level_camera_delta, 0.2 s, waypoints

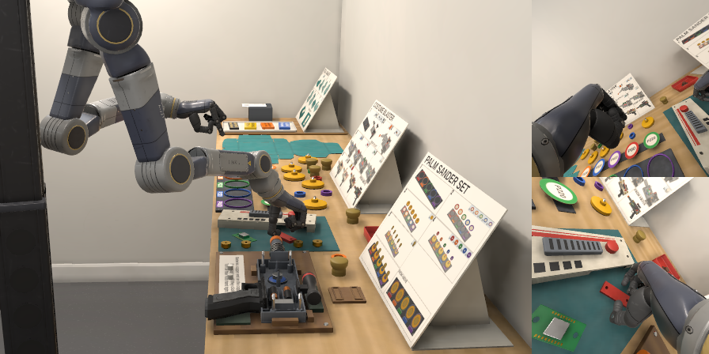R 58 613 1626, 0 100 0, 80 0 60, 19, tips 16 23 106, 17 71 108, 6 44 74, -10 40 66, -21 39 59. L -121 394 1859, 64 77 2, -77 64 -2, 0, tips 21 -44 80, 17 -47 124, 6 -44 74, -10 -40 66, -22 -39 59. Base. Camera 614, 0 27 96, 100 -1 0

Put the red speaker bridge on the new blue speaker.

R500514500500501500499t500499500i500500500m500500500r500500500l499501498 L500500499500501500500t500500501i500500500m500500501r500500500l500500500 B500500500
